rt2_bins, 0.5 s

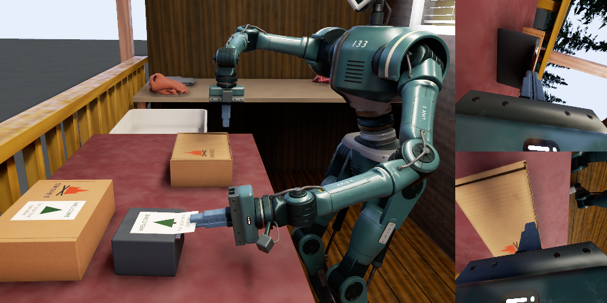R 485 -97 154, 1 1 -100, -98 22 -1, 0. L 692 395 89, 94 -31 -16, 15 -4 99, 0. Base. Camera 833 1062 476, -28 -90 -33, -96 29 1

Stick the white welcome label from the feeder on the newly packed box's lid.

0 128 128 128 128 128 128 255 122 130 152 128 128 128 255 128 128 128
